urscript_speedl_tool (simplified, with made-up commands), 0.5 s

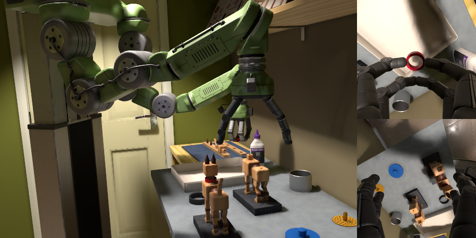R 162 165 731, 0 100 0, -97 0 22, 126, tips 18 -74 147, 18 74 147, -18 74 147, -18 -74 147. L 229 298 1255, 0 100 1, 50 -1 86, 25, tips 18 18 131, 18 -23 131, -18 -6 131, -18 6 131. Base. Camera 436, -1 16 99, 100 5 0

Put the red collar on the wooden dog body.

right: speedl(in_tool([0.000, 0.000, 0.000, 0.00, 0.00, 0.00]), a=5)
right: rq_move(0)
right: set_thumb([0.000, 0.000, 0.000])
right: set_index([0.000, 0.000, 0.000])
right: set_middle([0.000, 0.000, 0.000])
right: set_ring([0.000, 0.000, 0.000])
left: speedl(in_tool([-0.123, -0.198, -0.037, -0.01, -0.01, 0.00]), a=5)
left: rq_move(234)
left: set_thumb([0.000, 0.000, 0.000])
left: set_index([0.000, 0.000, 0.000])
left: set_middle([0.000, 0.000, 0.000])
left: set_ring([0.000, 0.000, 0.000])
set_base([0.000, 0.000, 0.000])
